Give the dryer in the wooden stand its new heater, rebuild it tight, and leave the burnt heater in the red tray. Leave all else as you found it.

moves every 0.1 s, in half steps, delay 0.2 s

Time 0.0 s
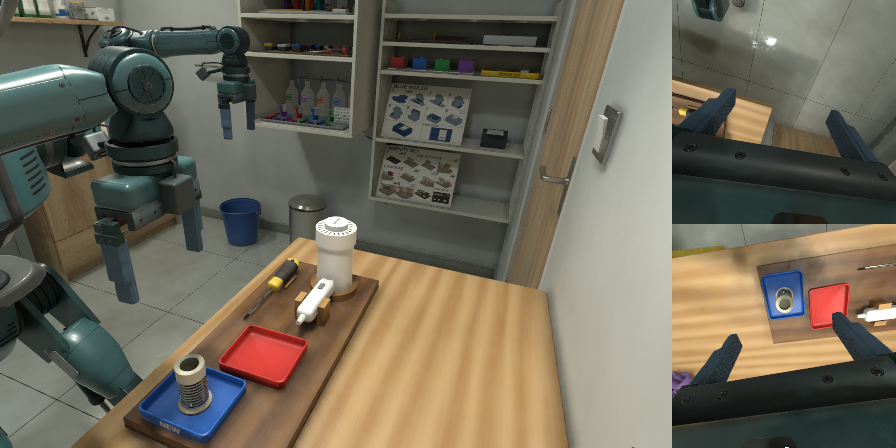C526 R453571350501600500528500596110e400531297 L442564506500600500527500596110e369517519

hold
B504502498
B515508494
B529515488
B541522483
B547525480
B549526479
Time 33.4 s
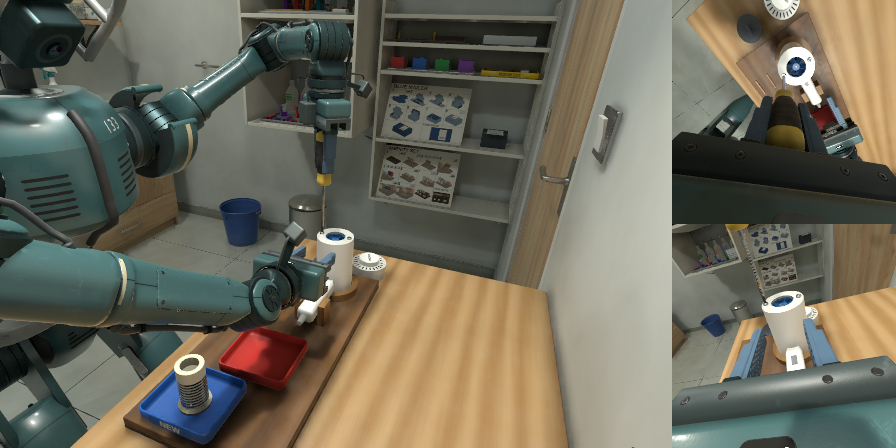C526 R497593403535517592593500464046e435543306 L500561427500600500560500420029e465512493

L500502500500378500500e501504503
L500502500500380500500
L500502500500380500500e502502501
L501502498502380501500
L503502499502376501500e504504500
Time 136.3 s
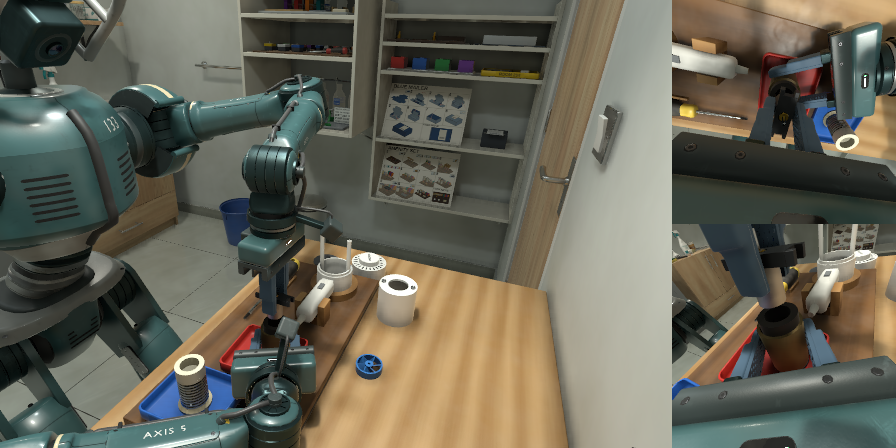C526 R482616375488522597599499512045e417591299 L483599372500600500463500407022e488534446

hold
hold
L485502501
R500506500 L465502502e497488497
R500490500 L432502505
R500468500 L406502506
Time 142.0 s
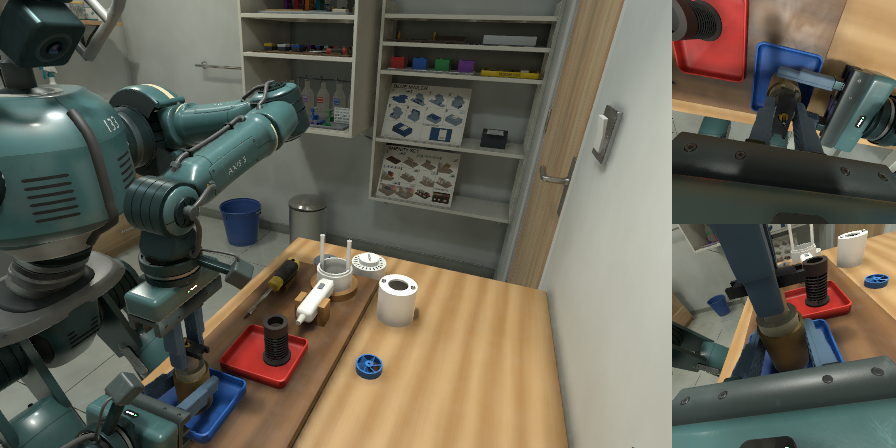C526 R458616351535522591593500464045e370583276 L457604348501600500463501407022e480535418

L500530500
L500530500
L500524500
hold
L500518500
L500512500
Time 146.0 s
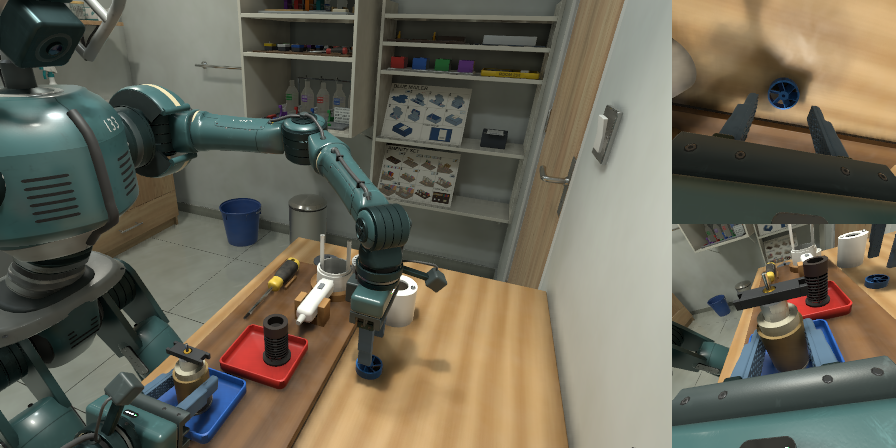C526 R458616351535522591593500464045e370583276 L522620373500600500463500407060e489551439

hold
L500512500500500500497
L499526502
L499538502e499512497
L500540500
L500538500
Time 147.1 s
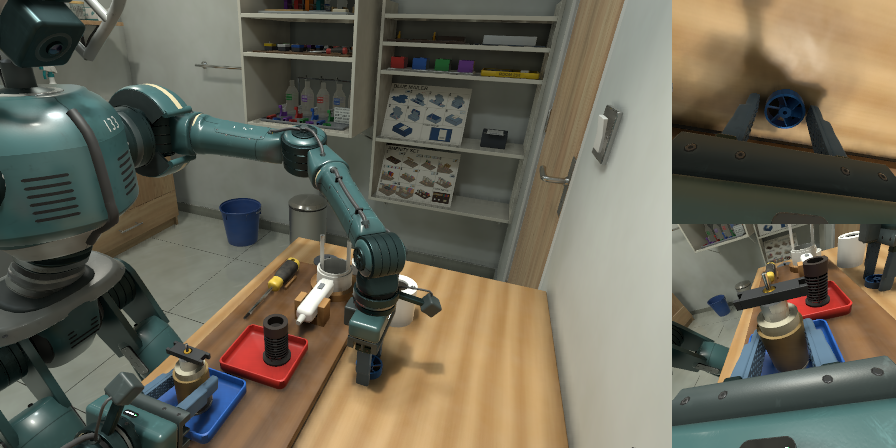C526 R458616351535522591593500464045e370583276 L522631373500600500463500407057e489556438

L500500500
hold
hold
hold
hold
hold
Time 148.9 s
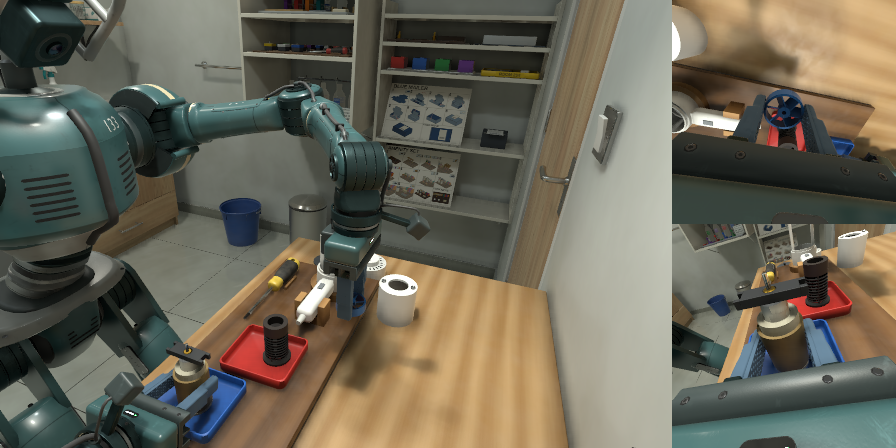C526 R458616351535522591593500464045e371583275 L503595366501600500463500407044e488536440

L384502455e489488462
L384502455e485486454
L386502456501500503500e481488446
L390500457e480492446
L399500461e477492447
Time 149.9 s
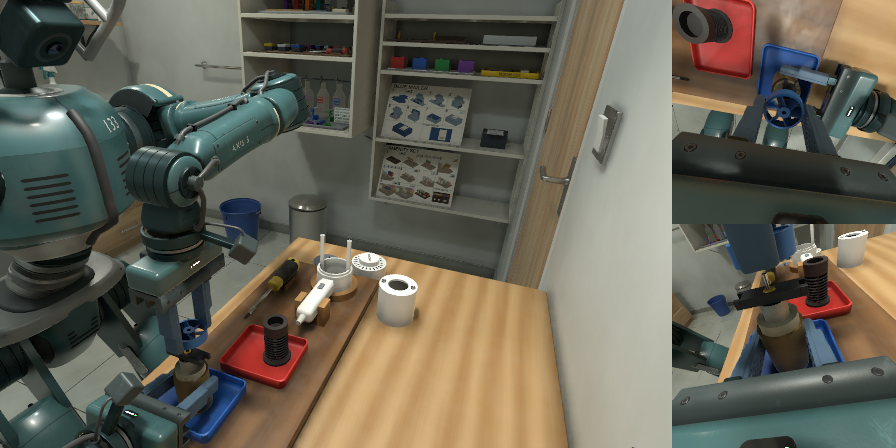C526 R458616351535522591593500464045e371583275 L458595348500600500463500407044e480531419

hold
hold
hold
L503500499
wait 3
L498502499
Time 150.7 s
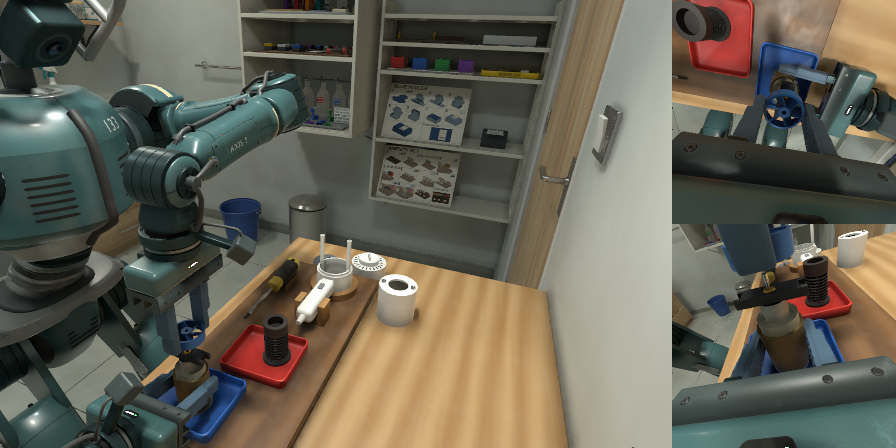C526 R458616351535522591593500464045e371583275 L458595348500600500463500407044e480531419

L498504499
L498508499
L498510499
hold
hold
hold
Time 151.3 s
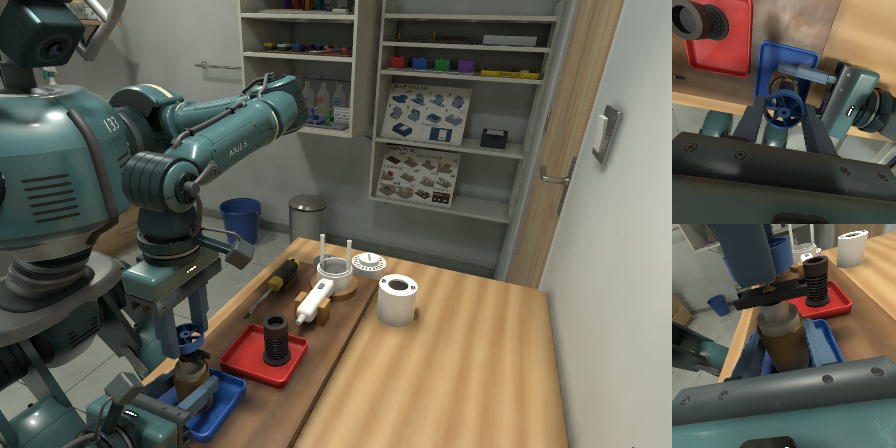C526 R458616351535522591593500464045e371583275 L457597348500600500463500407044e480532419

L502502501
hold
L500508500
L500516500
L500524500
L500532500
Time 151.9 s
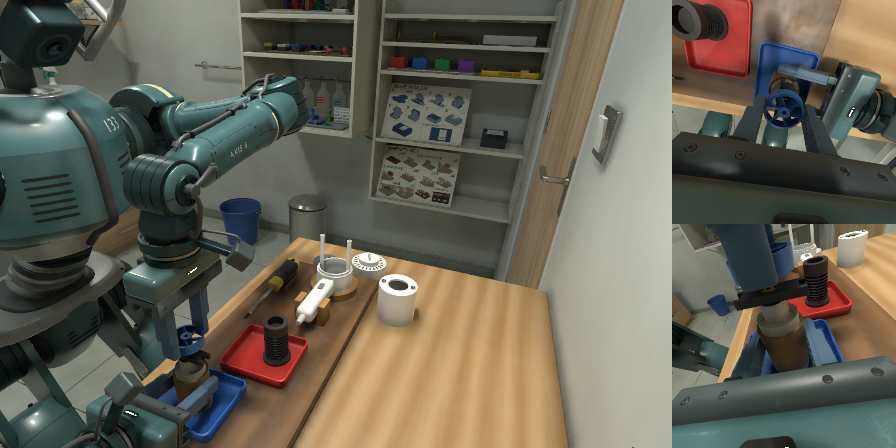C526 R458616351535522591593500464045e371583275 L458597348500600500463500407044e480532419

L499540502
L499544502
L499536502
hold
L501510503
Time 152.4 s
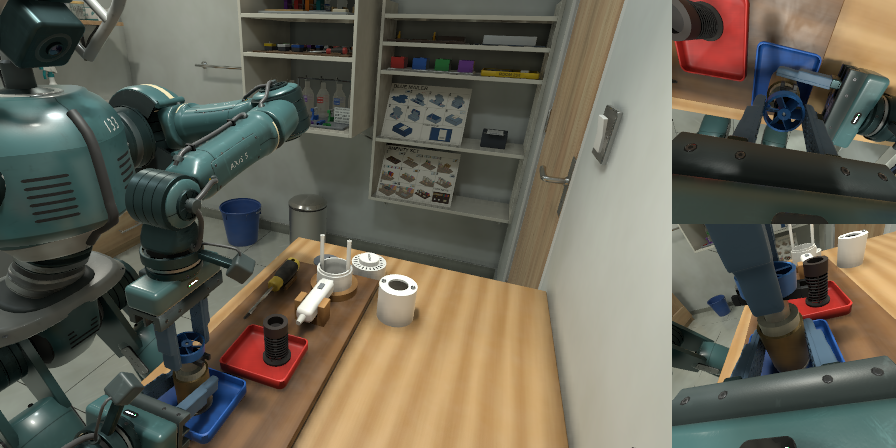C526 R458616351535522591593500464045e371583275 L457601348500600499463500407044e480535419

L501504503
L500496500
L500492500
L500490500
hold
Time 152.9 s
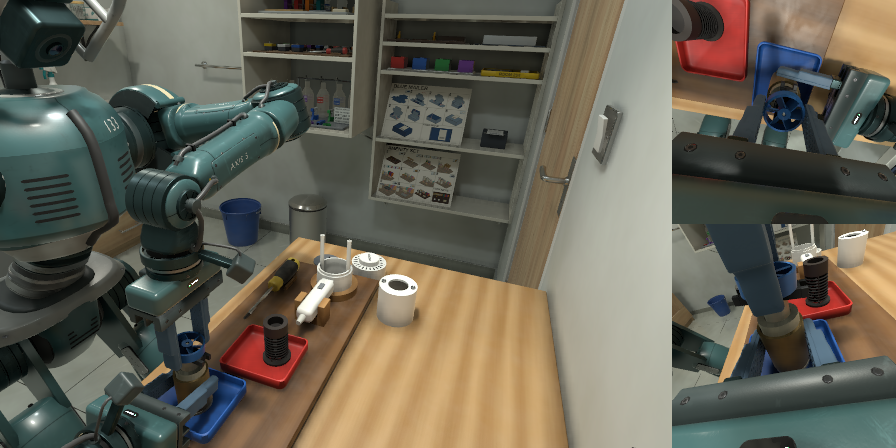C526 R458616351535521591593500464045e371583275 L457601348500600500463500407044e480535418

hold
hold
L500498500500500500506
L500502500500500500512
L500504500
hold
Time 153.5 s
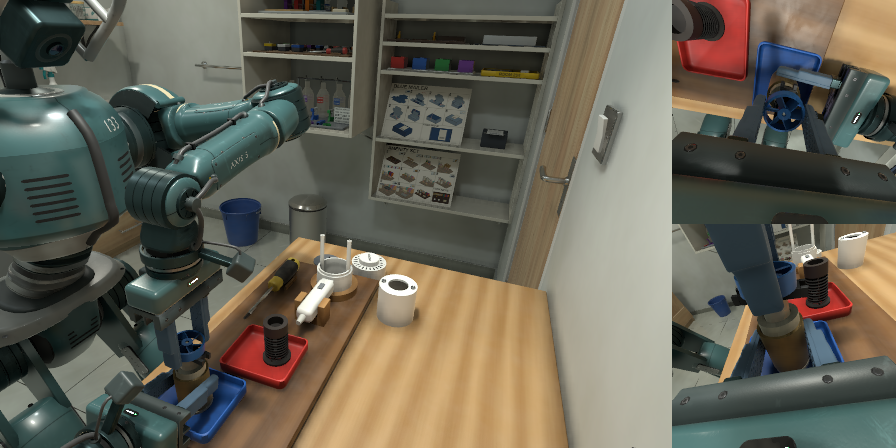C526 R458616351535522591593500464045e371583275 L457601348500600500463500407052e480535419

hold
L500500500
L499490502e497488501
L500480500
L500484500
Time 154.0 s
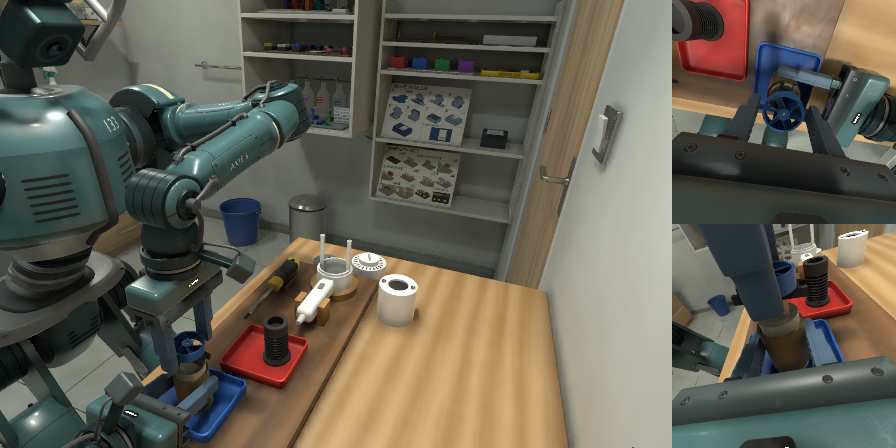C526 R458616351535522591593500464045e371583275 L457601348500600500463500407056e480534419

hold
hold
hold
L495490502
L492480504500500500472
L493484502
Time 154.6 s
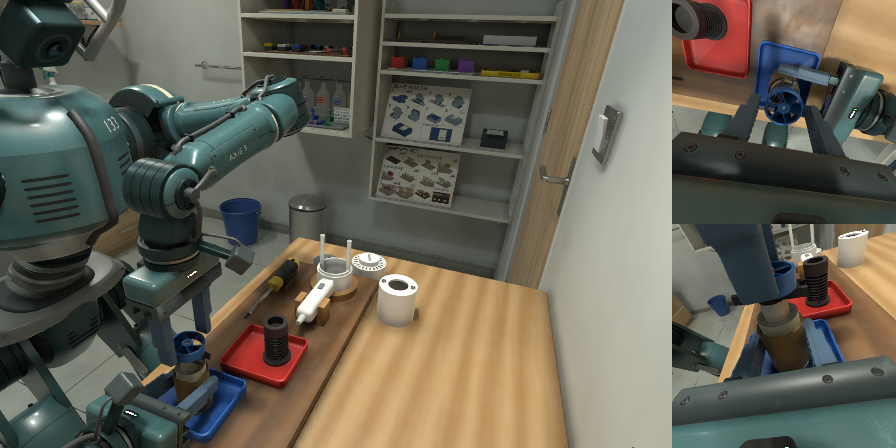C526 R458616351535522591593500464045e371583275 L457598348500600500463500407056e480532419

hold
hold
hold
hold
L500502500
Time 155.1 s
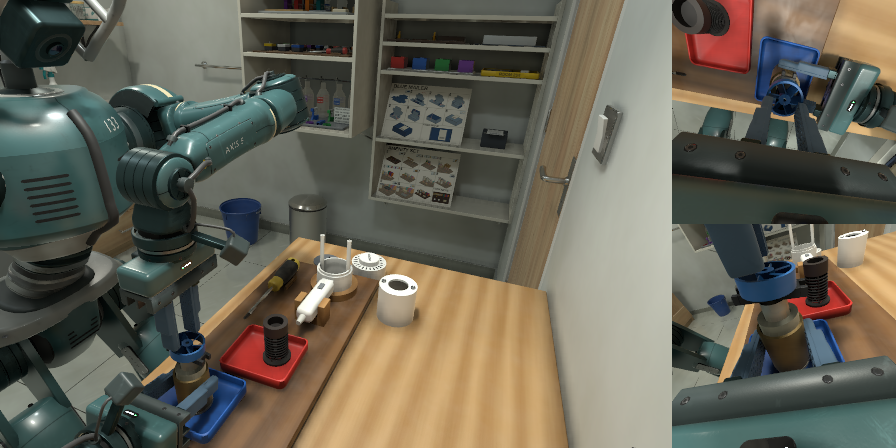C526 R458616351535522591593500464045e371583275 L456596348500600500463500407028e480531419

L500508500
L500516500
L500520500
L502520501
L502522501
hold
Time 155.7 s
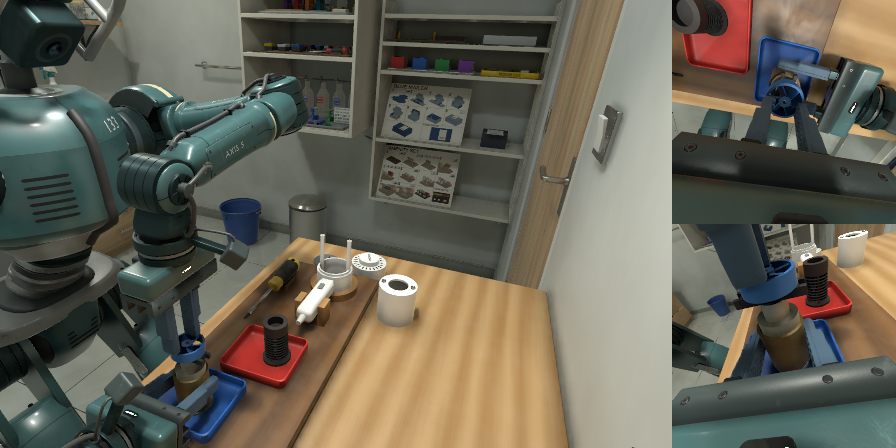C526 R458616351535522591593500464045e371583276 L456597348500600500463500407028e480532419

hold
L502508501
L502498501502500501528
L502494501
hold
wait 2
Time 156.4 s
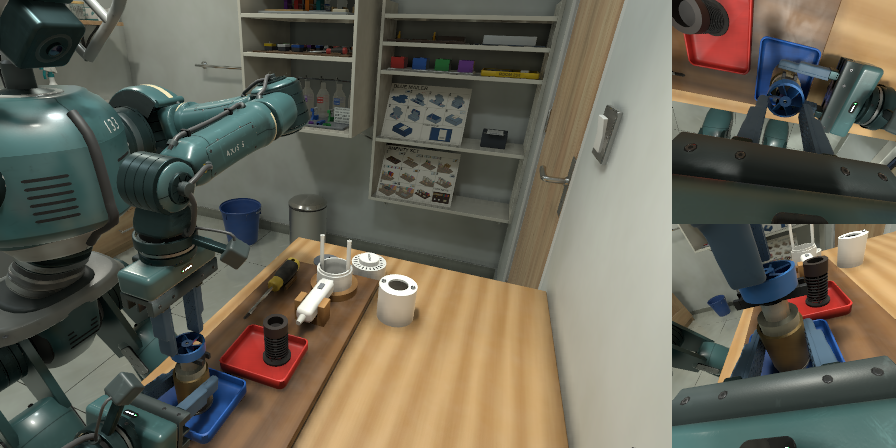C526 R458616351535522591593500464045e371583275 L456596348500600500463500407047e480532419

hold
L500502500
L503508499
L505514498
L508518496e499500497
L506516496e500502500
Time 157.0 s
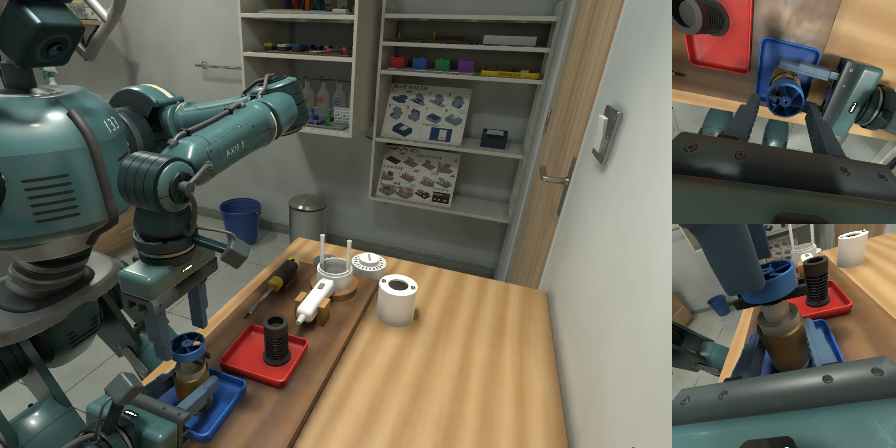C526 R458616351535522591593500464045e371583275 L456597348500600500463500407056e480533419

L504510500
hold
L500500500
L500500500500500500476
hold
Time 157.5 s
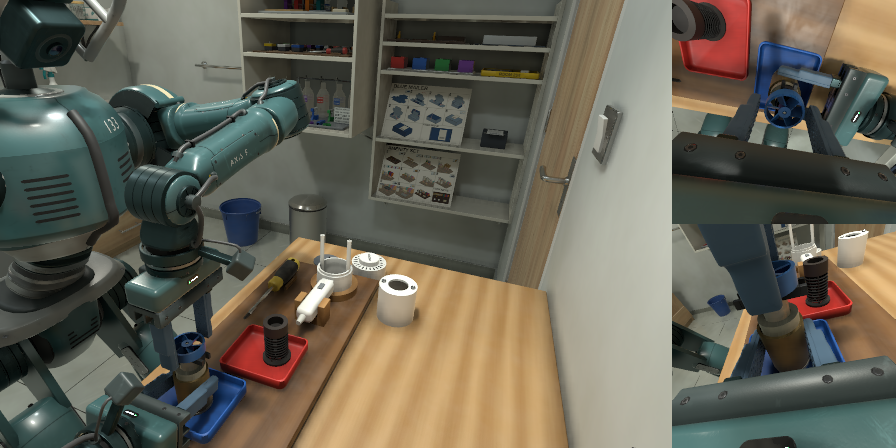C526 R458616351535522591593500464045e371583275 L458600348500600500463500407056e480533419

hold
L500500500
hold
hold
R500502500500500500513
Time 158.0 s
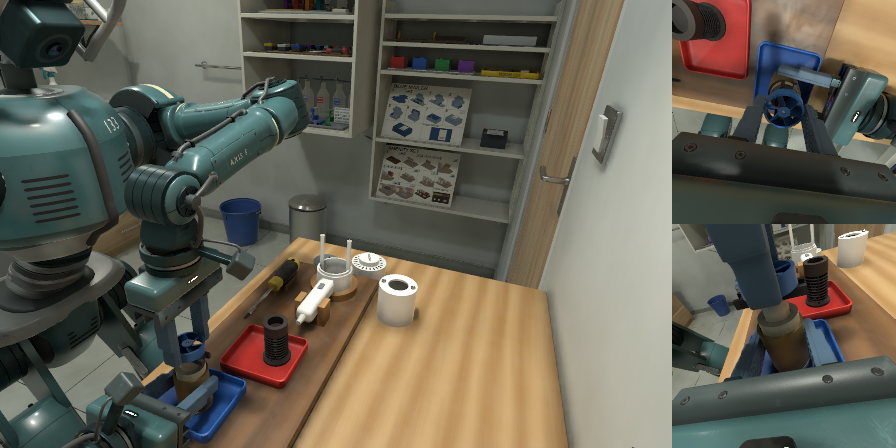C526 R458616351535522591593500464045e371583275 L457600348500600500463500407044e480533419

hold
hold
hold
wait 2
L500492500
L500476500
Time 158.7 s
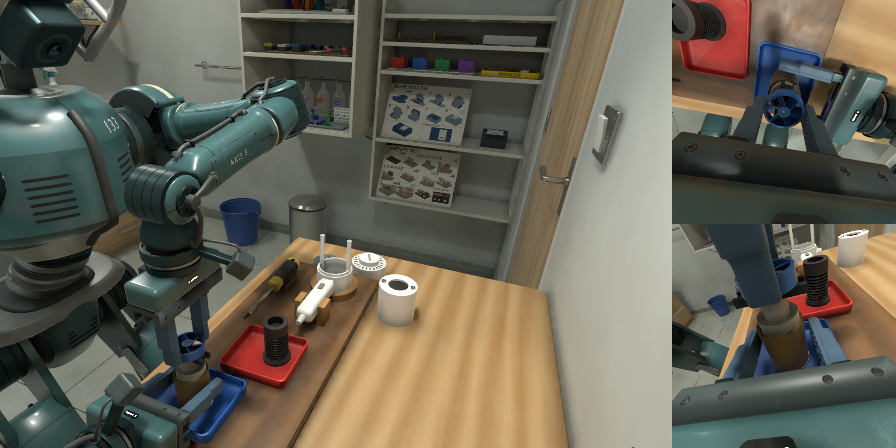C526 R458616351535522591593500464058e371583275 L457600348500600500463500407044e480533419

L504448501
L506420507
R500490500 L516402525e500450536
R500476500 L533396550e507448562
R503450503 L547414575e516462585
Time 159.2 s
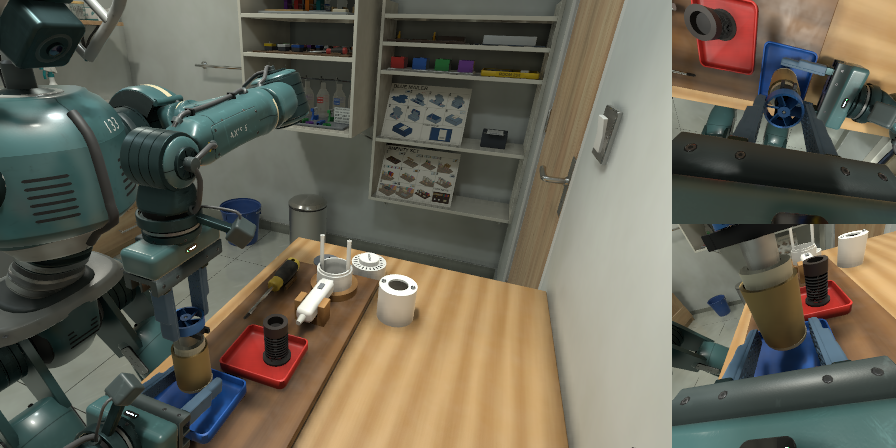C526 R458615351535521591593500464058e371582275 L459584350500600500463500407044e480526423

R506422507 L559440590500500500500e520480597
R516414521 L564466598e521494606
R533426544 L565486601e518506609
R552454568502500501500 L563500600e511514604
R564478585 L565502601e505520602
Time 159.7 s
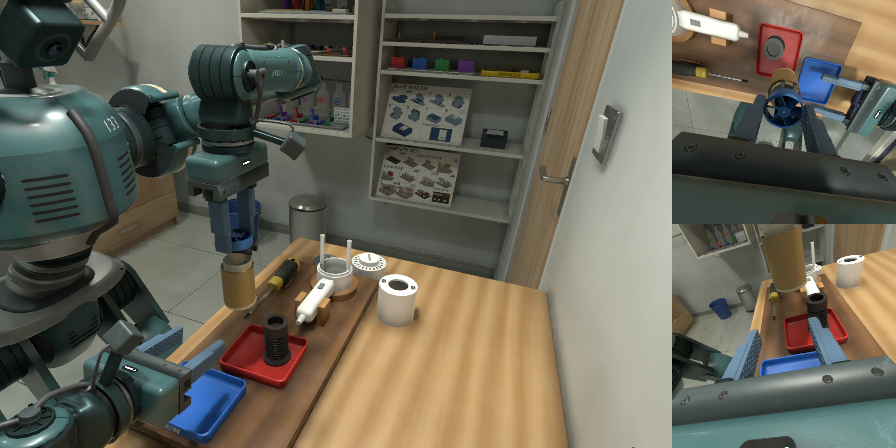C526 R462597356535522591593500464058e375577273 L474570374500600499463500407044e484521449

R572494593503500499500 L566500599500498500500e498520599
R574498595503500499500 L566500599e491520595
R574502595503502499500 L566500599e484520590
R574502595503502499500 L564500598
R572502595 L563498596
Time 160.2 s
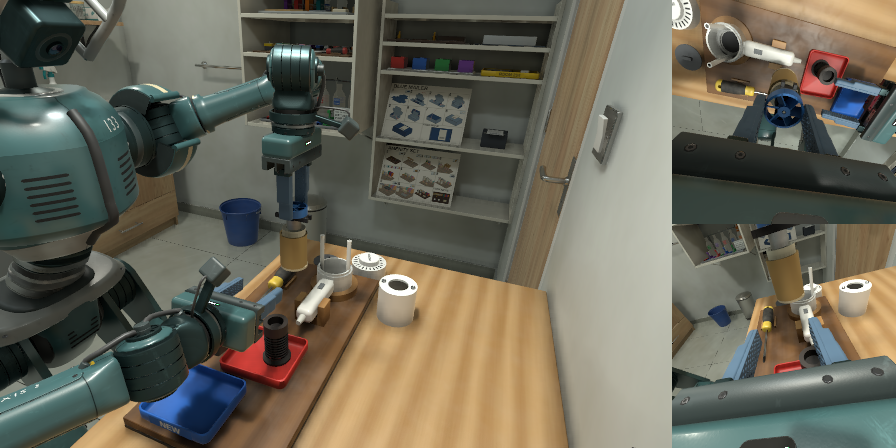C526 R480594381535519592593500464058e402581283 L492570401500600500464499407044e483527475

R571500590503500499500 L560500592
R560500575 L551500576501500498500
R542502549 L535498551e484506532
R523502525 L519498528
R507502509
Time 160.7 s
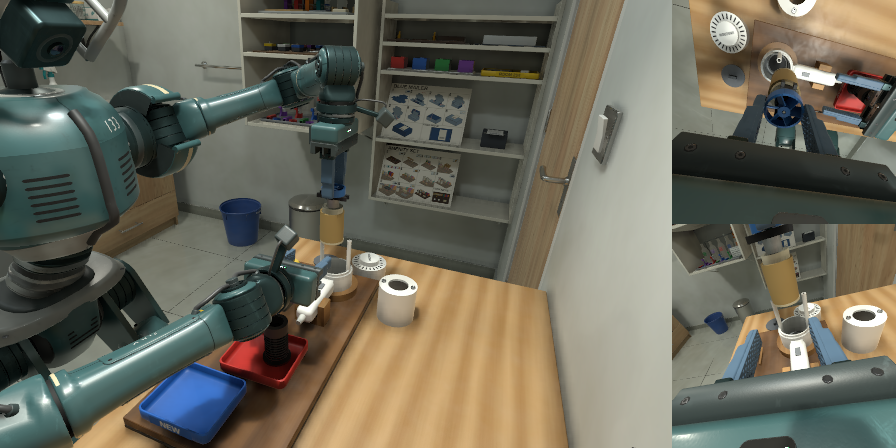C526 R496594402535518592594500465058e423583299 L506570423500600500464500407044e478532491

hold
hold
R501500498
hold
hold
hold
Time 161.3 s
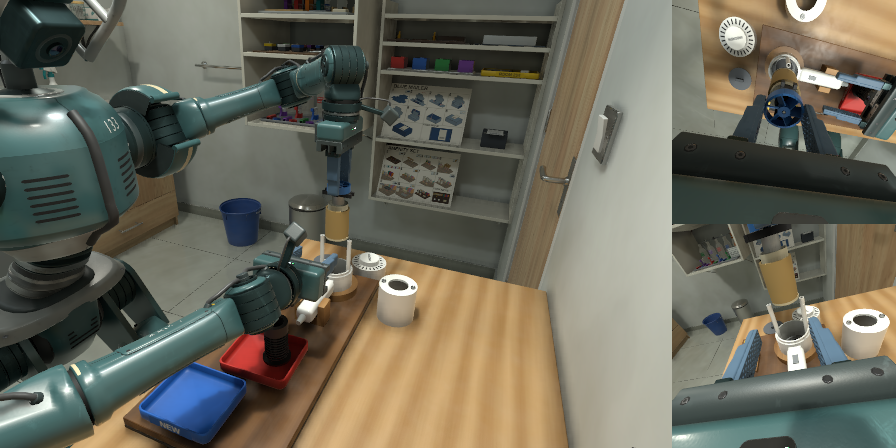C526 R497594403535518592593500464058e424583300 L507570424500600500464500407044e477532492

hold
hold
L498498499
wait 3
L501500498502500501500
L500504496504500500500
L499520497
L498538499
L500556500
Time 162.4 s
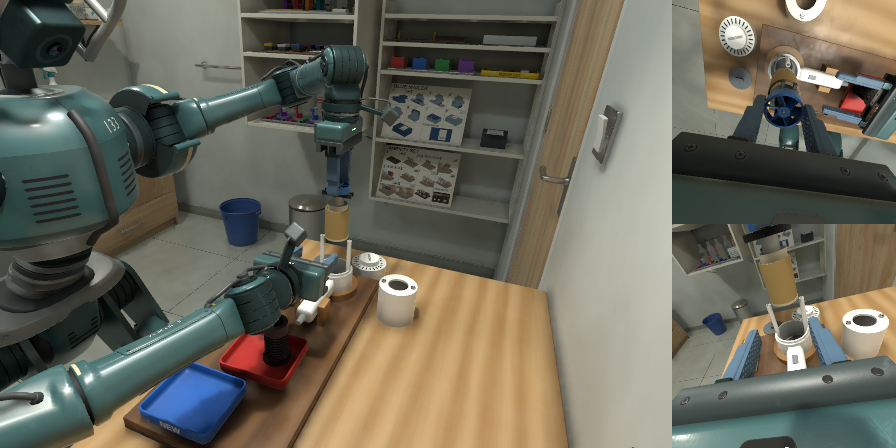C526 R497594403535518592593500464058e424583300 L506571424500600502464502407044e478533491

L500566500
L500564500
L498558499499500502500e500514504
L498544499
L500528500
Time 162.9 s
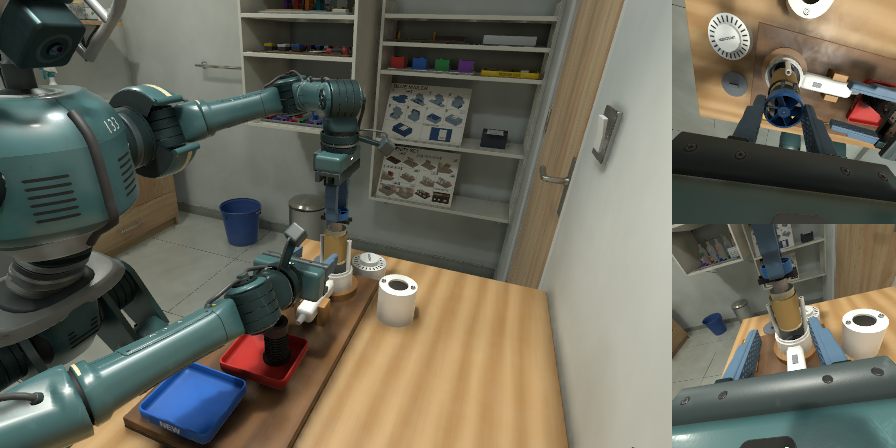C526 R497594403535518592593500464058e424583300 L506587424500600502464502407044e478539492

hold
L500502500
hold
hold
L500500500501502498500
L502502501
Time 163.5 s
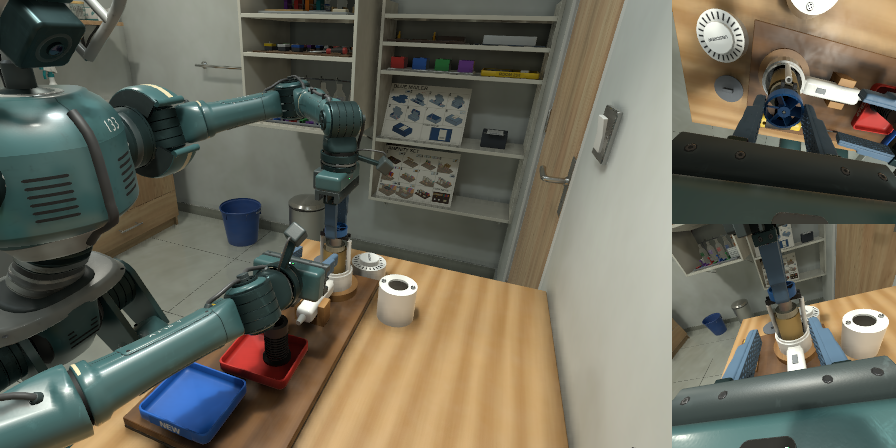C526 R497594403535518592593500464058e424583300 L506592424500600502464502407044e478540492

L502510501
L499518502
L499524502
L500526500
L501522498
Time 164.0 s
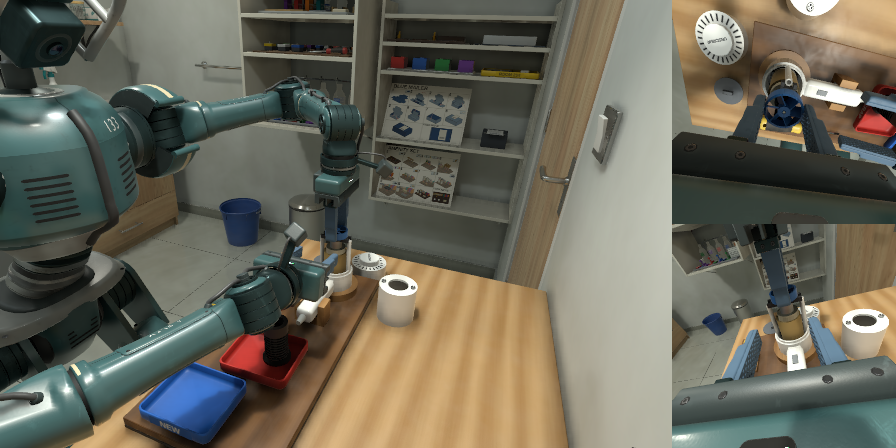C526 R497594403535518592593500464058e424583300 L506595424501600502463502407044e478541493

L500516500
L500508500
hold
hold
L500502500500500500514
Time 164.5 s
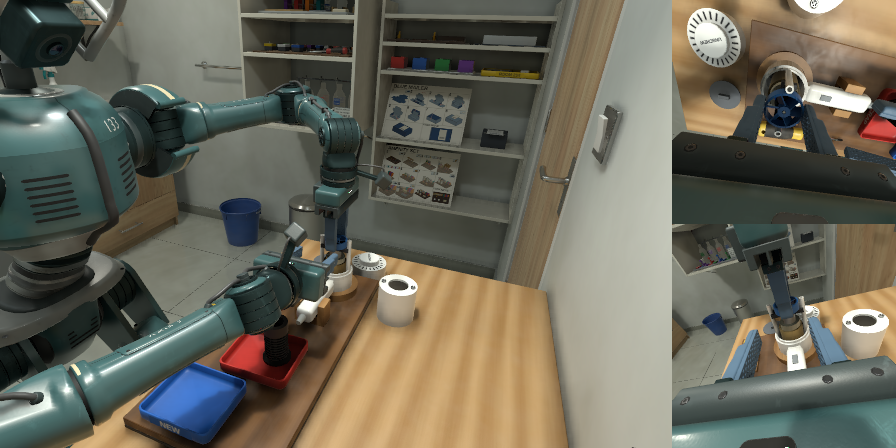C526 R497594403535518592593500464058e424583300 L507599424501600503463503407044e479542493

hold
hold
hold
hold
hold
